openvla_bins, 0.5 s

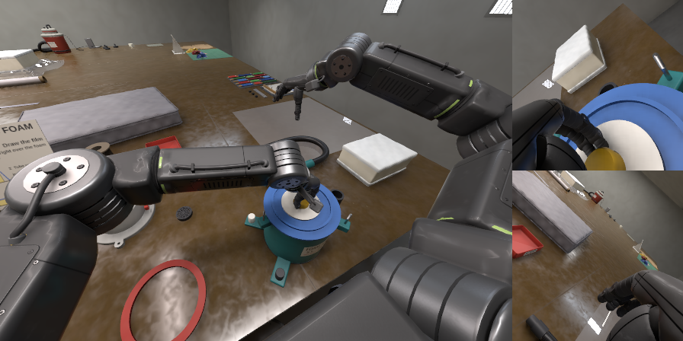R 92 -192 520, -16 57 81, -60 -71 38, 81, tips 13 -10 103, 18 89 104, 3 90 105, -11 90 102, -24 88 86. L 127 83 462, -2 73 69, -75 44 -49, 32, tips 13 -17 104, 20 -60 105, 5 -62 106, -9 -36 47, -18 -35 43. Base. Head -26 43. Camera 569, 0 -73 -68

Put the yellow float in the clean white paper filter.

128 128 128 128 128 128 255 128 128 128 128 128 128 128 128 128 128 128 128 128 128 128 128 128 127 128 128 128 120 127 145 131 129 118 130 128 118 130 128 128 128 128 128 128 128 128 128 128 128
